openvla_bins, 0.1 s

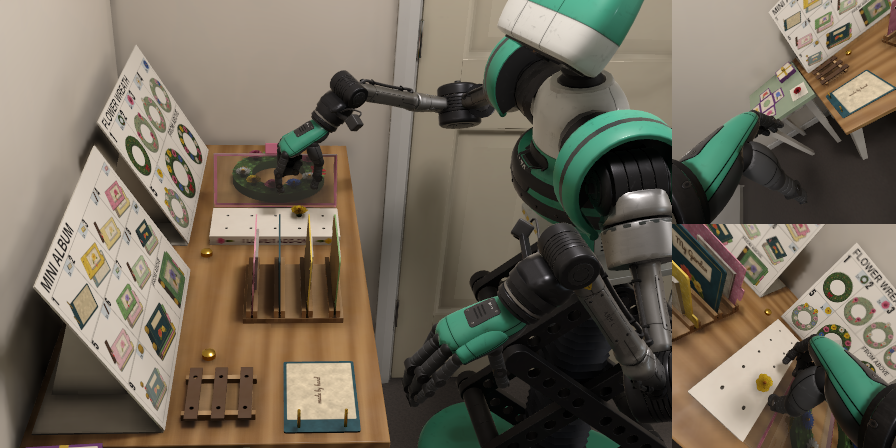R -78 -78 1742, -4 86 51, -96 11 -27, 35, tips 15 12 124, 15 81 126, 6 44 74, -10 40 66, -21 39 59. L 152 198 1072, -3 86 52, 99 -3 12, 96, tips 15 12 123, 21 -106 124, 4 -106 125, -13 -107 122, -28 -104 102. Base. Camera 924, 3 -86 -52

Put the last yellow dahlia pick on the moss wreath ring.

129 132 129 128 128 128 94 128 128 128 128 128 128 128 128 128 128 128 128 128 128 128 128 128 128 128 128 128 255 128 128 128 128 128 128 128 128 128 128 128 128 128 128 128 128 128 128
